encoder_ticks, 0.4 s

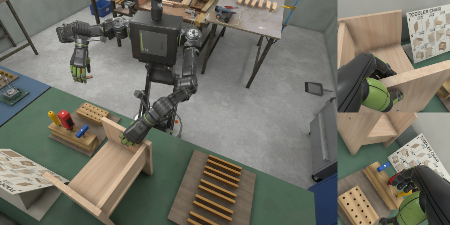R joints 68 70 -40 131 74 -93 41, 405 -279 1126, 2 -8 -100, 98 18 1, 68, tips 15 5 124, 21 88 126, 4 88 125, -13 88 121, -27 90 109. L joints 71 6 -27 49 58 -75 14, 675 25 1086, -17 -54 -83, -95 30 0, 11, tips 16 -32 124, 22 -58 125, 4 -58 125, -12 -58 122, -27 -58 110. Torso joints 458. Base. Camera 1074 264 1778, -63 -9 -77, -21 98 6
2826,2847,1591,3542,2886,984,2512,68,15,5,124,21,88,126,4,88,125,-13,88,121,-27,90,109,2860,2120,1746,2607,2712,1199,2204,11,16,-32,124,22,-58,125,4,-58,125,-12,-58,122,-27,-58,110,458,0,0,2048

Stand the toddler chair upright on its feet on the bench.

2825,2853,1594,3549,2889,987,2514,68,15,5,124,21,88,126,4,88,125,-13,88,121,-27,90,108,2861,2121,1746,2618,2707,1198,2221,0,22,-75,100,19,-36,114,5,-47,119,-12,-54,120,-27,-54,109,459,0,0,2048
